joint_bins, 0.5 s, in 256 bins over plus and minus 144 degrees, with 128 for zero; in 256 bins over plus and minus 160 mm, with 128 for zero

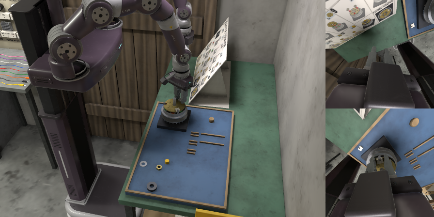R joints -32 51 21 86 1 21 -29, 418 33 972, 0 1 -100, 86 -50 0, 26. L joints 10 29 23 111 0 16 -45, 387 248 1053, -1 0 -100, -57 -82 1, 22. Torso joints 898. Base. Camera 601 -1057 1849, -18 74 -65, 98 22 -2

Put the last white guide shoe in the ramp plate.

126 124 128 131 128 129 123 69 128 128 128 128 128 128 128 59 128 128 128 128
